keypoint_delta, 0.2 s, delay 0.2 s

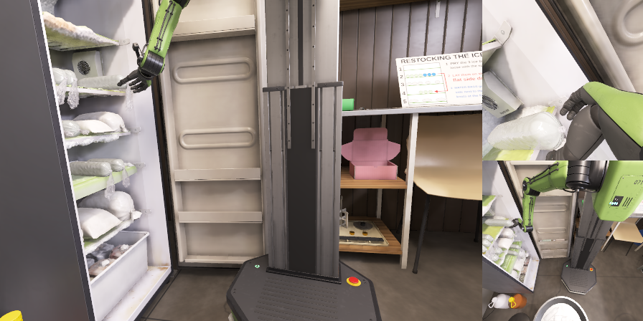R -477 -138 1120, -92 35 19, 20 -1 98, 62, tips 15 8 124, 21 85 126, 4 85 125, -13 85 121. Base. Camera 882, -1 19 98, 100 5 0

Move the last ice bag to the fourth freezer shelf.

R478498508504503498498505489t500500500i500500500m500501500r500500500 B500500500
